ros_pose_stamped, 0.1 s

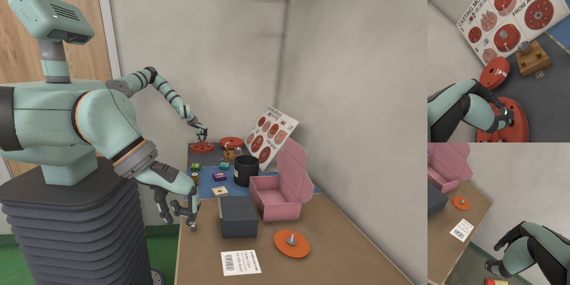R 477 -326 264, 0 0 -100, 100 1 0, 11, tips 12 23 104, 13 56 105, 5 37 62. L 373 509 98, 0 0 -100, -78 -63 0, 5, tips 13 -26 104, 13 -51 105, 6 -37 54. Base. Camera 565 -588 509, -10 93 -36, 99 11 0
right_pose: {position: {x: 0.4765, y: -0.3260, z: 0.2642}, orientation: {x: -0.705, y: -0.710, z: 0.002, w: 0.000}}
right_gripper: {position: 0.0111}
right_thumb: {thumb_x: 0.0125, thumb_y: 0.0228, thumb_z: 0.1044}
right_index: {index_x: 0.0130, index_y: 0.0564, index_z: 0.1050}
right_middle: {middle_x: 0.0053, middle_y: 0.0367, middle_z: 0.0619}
left_pose: {position: {x: 0.3725, y: 0.5091, z: 0.0979}, orientation: {x: 0.902, y: -0.431, z: 0.001, w: 0.001}}
left_gripper: {position: 0.0051}
left_thumb: {thumb_x: 0.0130, thumb_y: -0.0264, thumb_z: 0.1043}
left_index: {index_x: 0.0132, index_y: -0.0508, index_z: 0.1055}
left_middle: {middle_x: 0.0056, middle_y: -0.0373, middle_z: 0.0538}
base: {forward: 0.0000, left: 0.0000, turn_left: 0.000}

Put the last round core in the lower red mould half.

right_pose: {position: {x: 0.4766, y: -0.3258, z: 0.2642}, orientation: {x: -0.705, y: -0.710, z: 0.002, w: 0.000}}
right_gripper: {position: 0.0114}
right_thumb: {thumb_x: 0.0126, thumb_y: 0.0225, thumb_z: 0.1045}
right_index: {index_x: 0.0129, index_y: 0.0563, index_z: 0.1050}
right_middle: {middle_x: 0.0053, middle_y: 0.0369, middle_z: 0.0620}
left_pose: {position: {x: 0.3694, y: 0.5361, z: 0.0793}, orientation: {x: 0.911, y: -0.412, z: 0.000, w: 0.001}}
left_gripper: {position: 0.0000}
left_thumb: {thumb_x: 0.0144, thumb_y: -0.0380, thumb_z: 0.1007}
left_index: {index_x: 0.0149, index_y: -0.0396, index_z: 0.1018}
left_middle: {middle_x: 0.0056, middle_y: -0.0373, middle_z: 0.0537}
